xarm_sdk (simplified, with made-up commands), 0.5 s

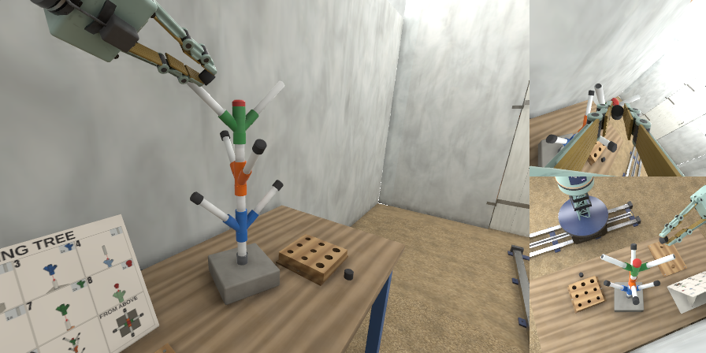R 980 169 614, 24 -92 -30, -73 -37 57, 28. Camera 511 494 534, 63 -73 -27, -75 -66 1
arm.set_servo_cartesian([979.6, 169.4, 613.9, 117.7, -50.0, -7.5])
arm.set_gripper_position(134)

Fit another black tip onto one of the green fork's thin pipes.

arm.set_servo_cartesian([1063.7, 199.4, 646.7, 110.5, -48.7, 2.7])
arm.set_gripper_position(0)
